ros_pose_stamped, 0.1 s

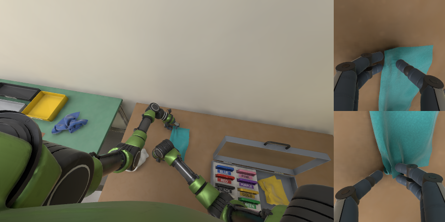R 293 53 866, -2 -34 -94, -3 -94 34, 22, tips 0 -20 146, 12 19 147, -12 19 147. L 527 48 866, -2 -34 -94, -3 -94 34, 22, tips 0 20 146, 12 -19 147, -12 -19 147. Base. Camera 101 14 1775, 52 10 -85, 19 -98 0
right_pose: {position: {x: 0.2932, y: 0.0530, z: 0.8657}, orientation: {x: 0.985, y: -0.015, z: -0.006, w: 0.172}}
right_gripper: {position: 0.0215}
right_thumb: {thumb_x: 0.0000, thumb_y: -0.0200, thumb_z: 0.1458}
right_index: {index_x: 0.0115, index_y: 0.0186, index_z: 0.1467}
right_middle: {middle_x: -0.0115, middle_y: 0.0186, middle_z: 0.1468}
left_pose: {position: {x: 0.5265, y: 0.0479, z: 0.8664}, orientation: {x: 0.985, y: -0.016, z: -0.006, w: 0.173}}
left_gripper: {position: 0.0219}
left_thumb: {thumb_x: 0.0000, thumb_y: 0.0202, thumb_z: 0.1457}
left_index: {index_x: 0.0115, index_y: -0.0189, index_z: 0.1468}
left_middle: {middle_x: -0.0115, middle_y: -0.0187, middle_z: 0.1468}
base: {forward: 0.0000, left: 0.0000, turn_left: 0.000}

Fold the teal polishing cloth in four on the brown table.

right_pose: {position: {x: 0.2935, y: 0.0517, z: 0.8624}, orientation: {x: 0.985, y: -0.015, z: -0.005, w: 0.171}}
right_thumb: {thumb_x: 0.0000, thumb_y: -0.0200, thumb_z: 0.1461}
right_index: {index_x: 0.0115, index_y: 0.0190, index_z: 0.1468}
right_middle: {middle_x: -0.0115, middle_y: 0.0188, middle_z: 0.1469}
left_pose: {position: {x: 0.5264, y: 0.0469, z: 0.8634}, orientation: {x: 0.985, y: -0.016, z: -0.006, w: 0.173}}
left_gripper: {position: 0.0223}
left_thumb: {thumb_x: 0.0000, thumb_y: 0.0202, thumb_z: 0.1459}
left_index: {index_x: 0.0115, index_y: -0.0193, index_z: 0.1469}
left_middle: {middle_x: -0.0115, middle_y: -0.0190, middle_z: 0.1471}
base: {forward: -0.0001, left: 0.0000, turn_left: 0.000}
